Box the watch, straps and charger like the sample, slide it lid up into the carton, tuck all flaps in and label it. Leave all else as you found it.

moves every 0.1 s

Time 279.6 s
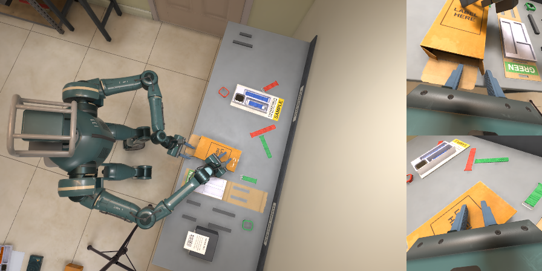C580 R532801278562562547562498422030e438764207 L486809284571564471463499407050e431775373

L510502518
L510502518
L512502511e498495508
L513502503
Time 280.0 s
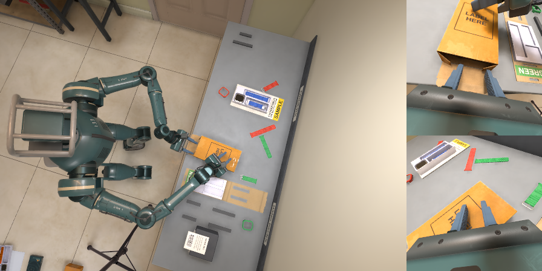C580 R532801278562562547562498422030e438764207 L490809291571564471463498407050e430774378

L513501497
L509501498
L498499506
L486498515501500501516
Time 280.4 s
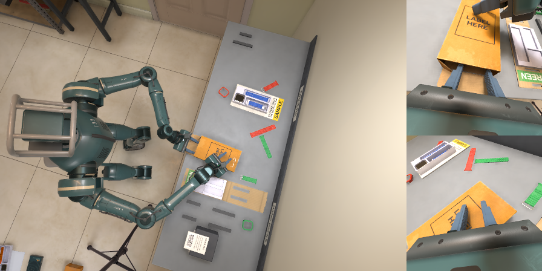C580 R532801278562562548562498422030e438764207 L492809291571564471463499407050e430773378

L480498517502500505500
L482500515504500510500
L487503510506500514500
L492505506507500517500
